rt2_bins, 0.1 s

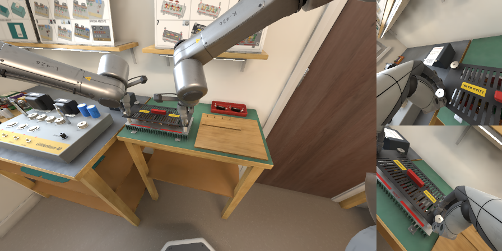R 546 -22 96, 0 1 -100, 100 -5 0, 16, tips 16 36 133, 25 66 135, 6 70 135, -11 47 60. L 632 234 95, -1 1 -100, -79 -61 0, 17, tips 16 -36 134, 26 -67 135, 7 -70 134, -11 -46 60. Base. Head -5 41. Camera 140 -5 422, 75 -6 -65, -8 -100 0

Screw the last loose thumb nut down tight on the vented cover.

0 128 128 128 128 128 129 252 128 124 130 128 130 129 128 132 130 128 128 128 128 128 128 128 128 129 250 128 133 130 129 125 129 128 126 129 128 128 128 128 128 128 128 128
